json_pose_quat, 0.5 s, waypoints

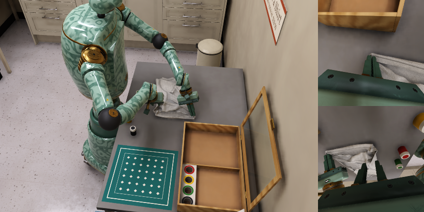R 341 -161 115, 10 47 -88, -99 0 -12, 24. L 546 -138 31, 35 -37 -86, -93 -1 -37, 2. Base. Camera 498 -1273 1261, -9 69 -72, 99 11 -1
{"right": {"position": [0.341, -0.161, 0.115], "rotation": [0.211, -0.695, 0.674, 0.131], "gripper": 0.024}, "left": {"position": [0.546, -0.138, 0.031], "rotation": [0.002, 0.660, -0.704, 0.263], "gripper": 0.002}, "base": [0.000, 0.000, 0.000]}

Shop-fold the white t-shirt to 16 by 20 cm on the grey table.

{"right": {"position": [0.337, -0.135, 0.089], "rotation": [0.071, -0.551, 0.828, 0.083], "gripper": 0.022}, "left": {"position": [0.547, -0.138, 0.031], "rotation": [0.002, 0.660, -0.704, 0.264], "gripper": 0.001}}
